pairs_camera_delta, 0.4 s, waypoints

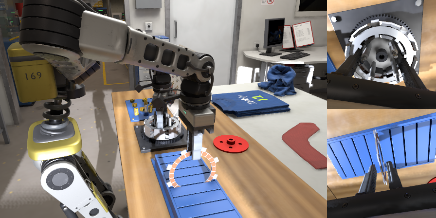R 74 103 622, 2 93 37, -24 -36 90, 22. L -4 45 959, 1 93 37, 16 -37 91, 79. Base. Camera 468, -2 -93 -37

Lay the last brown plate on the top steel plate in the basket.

R: position x=+0 y=-1 z=+0 rotation rx=+0.0 ry=+0.4 rz=+0.1 grip=-22 | L: position x=+0 y=-1 z=-1 rotation rx=+0.3 ry=+0.3 rz=+0.1 grip=-5 | base forward=+0 left=+0 turn_left=+0.0
